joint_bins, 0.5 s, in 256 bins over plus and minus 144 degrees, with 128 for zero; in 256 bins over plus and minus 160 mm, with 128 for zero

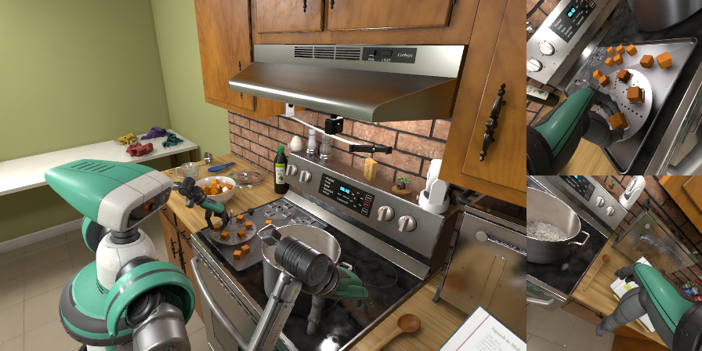R joints -50 80 110 105 95 -105 6, 329 -497 284, 0 0 -100, 100 0 0, 96, tips 15 -12 123, 21 106 124, 4 106 125, -13 107 122, -28 104 102. L joints 93 88 -81 134 80 -58 21, 425 234 47, 0 0 -100, -88 48 0, 25, tips 15 -25 124, 24 -65 125, 6 -65 125, -10 -43 56, -22 -42 51. Torso joints 231. Base. Camera -17 -777 784, 51 75 -42, 82 -57 -3

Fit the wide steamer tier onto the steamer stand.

128 128 128 128 128 128 128 255 128 128 128 128 128 128 128 128 128 128 128 128 128 128 128 133 125 135 125 136 119 127 97 128 132 128 128 123 128 128 122 128 128 130 133 128 130 132 128 128 128 128
